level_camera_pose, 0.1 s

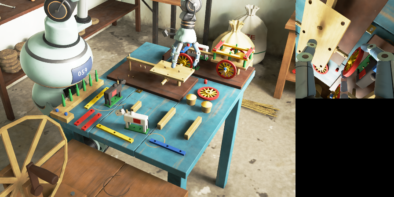R 143 769 1353, -13 96 -23, 48 27 83, 114, tips 0 -83 147, 50 25 147, -50 25 147. Base. Camera 849, 0 58 81, 100 1 0
R536692588487596477548527583114t500500500i500500500m500500500 B500500500

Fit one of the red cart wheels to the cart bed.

R535693587487597478549525584098i487498499m513498499
